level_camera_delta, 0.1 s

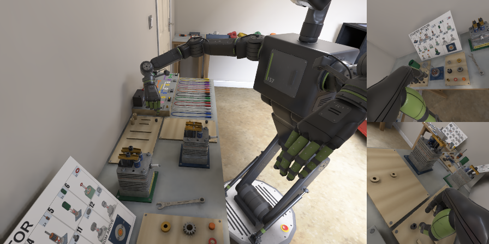R -128 577 949, 2 100 -4, 33 -5 -94, 13, tips 15 27 124, 15 66 125, 6 43 74, -10 40 66, -22 39 59. L 258 313 330, 0 100 0, 90 0 43, 96, tips 15 12 123, 21 -106 124, 4 -106 125, -13 -107 122, -28 -104 102. Base. Camera 652, 1 56 83, 100 -2 0

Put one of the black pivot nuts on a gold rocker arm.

R491522511501489501499t500500500i500500500m500500500r500500500l500500499 L500500500500500500500 B500500500
